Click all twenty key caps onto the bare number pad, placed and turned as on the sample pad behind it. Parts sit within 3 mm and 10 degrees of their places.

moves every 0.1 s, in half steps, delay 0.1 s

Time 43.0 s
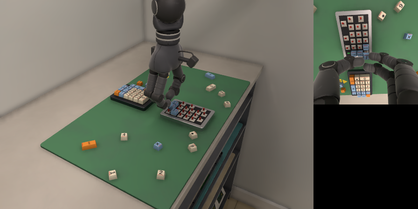C533 R507598410499600500440500420002t500485658i515516661m485504658e603461419

R513500500e510502501
R503498499
hold
hold
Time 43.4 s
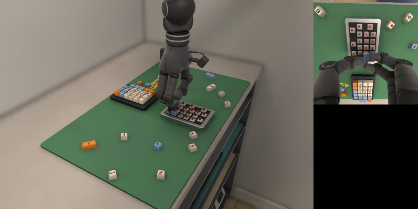C533 R512599411500600500444500417002t500485658i515516661m485504658e607460419

R501502498
R501506498
R499508497
R499508497t500504499i500491495
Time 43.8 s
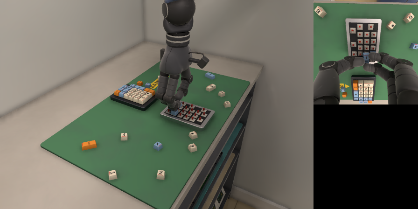C533 R512600411500600500444500417002t500485658i515516661m485504658e607461419

R499506497
R499504497t500503499i500494496
Rt500502499i500498499
Rt500500499i500502501m500501500
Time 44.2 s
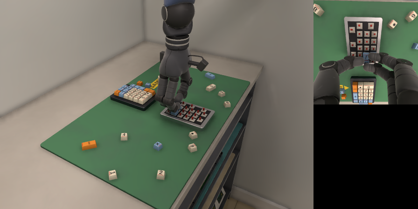C533 R512602411500600500444500417003t500485660i515515660m485504658e606462420

Rt500498499i500503501m500502500
Rt500496499i500505500m500504500
Rt500495500i500505500m500511501
Rt500497500i500502500m500511502
